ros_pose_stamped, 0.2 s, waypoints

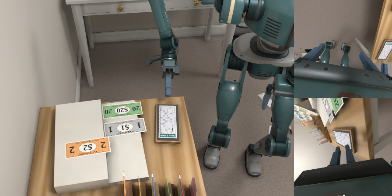R 268 -401 844, 85 14 -51, -50 -10 -86, 17. L 416 -17 1018, 0 0 -100, 0 -100 0, 110. Base. Camera 1140 -305 1809, -65 -13 -75, -20 98 0
right_pose: {position: {x: 0.2678, y: -0.4009, z: 0.8437}, orientation: {x: -0.666, y: 0.558, z: -0.323, w: 0.375}}
right_gripper: {position: 0.0170}
left_pose: {position: {x: 0.4163, y: -0.0169, z: 1.0176}, orientation: {x: 1.000, y: 0.000, z: 0.000, w: 0.000}}
left_gripper: {position: 0.1100}
base: {forward: 0.0000, left: 0.0000, turn_left: 0.000}

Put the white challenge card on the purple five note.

right_pose: {position: {x: 0.2500, y: -0.4035, z: 0.8817}, orientation: {x: -0.666, y: 0.558, z: -0.323, w: 0.376}}
right_gripper: {position: 0.0496}
left_pose: {position: {x: 0.4162, y: -0.0168, z: 1.0176}, orientation: {x: 1.000, y: 0.000, z: 0.000, w: 0.000}}
base: {forward: -0.0001, left: -0.0001, turn_left: 0.000}
